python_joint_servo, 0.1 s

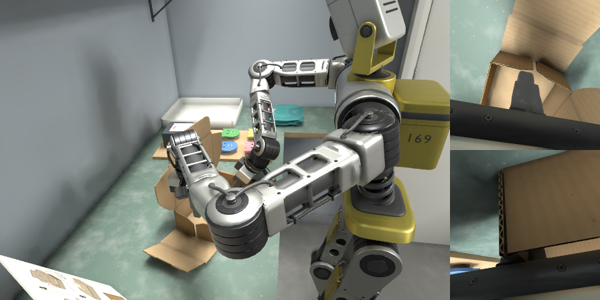R joints 89 6 -123 111 47 -80 131, 396 -21 26, 54 -11 -83, 21 98 1, 9. L joints 77 51 -82 105 83 -90 -40, 428 217 110, -2 -2 -100, 100 -7 -2, 0. Torso joints 472. Base. Camera 142 763 643, 29 -82 -50, -95 -30 -6
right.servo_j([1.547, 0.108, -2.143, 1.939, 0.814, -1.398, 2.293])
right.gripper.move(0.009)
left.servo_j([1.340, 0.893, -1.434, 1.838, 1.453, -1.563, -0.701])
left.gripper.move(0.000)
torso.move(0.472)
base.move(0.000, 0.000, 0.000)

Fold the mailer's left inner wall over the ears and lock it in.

right.servo_j([1.538, 0.108, -2.154, 1.933, 0.802, -1.392, 2.298])
right.gripper.move(0.007)
left.servo_j([1.350, 0.952, -1.425, 1.788, 1.547, -1.554, -0.529])
